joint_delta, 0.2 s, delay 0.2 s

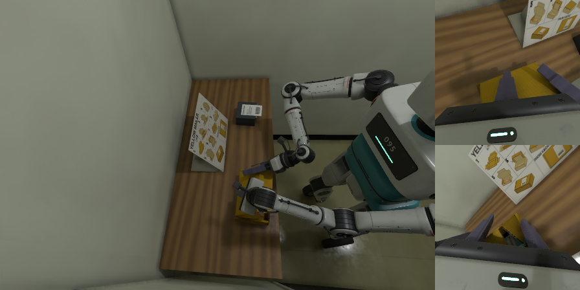R joints 65 31 -89 115 11 -94 150, 550 -124 127, 79 -15 -59, -58 -47 -67, 78. L joints 51 -11 -16 66 21 -94 -3, 619 -23 130, 25 -39 -89, -50 -83 22, 0. Torso joints 392. Base. Camera 660 260 1061, 2 -51 -86, -98 15 -11

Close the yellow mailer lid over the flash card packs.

R518503507637532369516499 L478506497531505488491500 B500500500
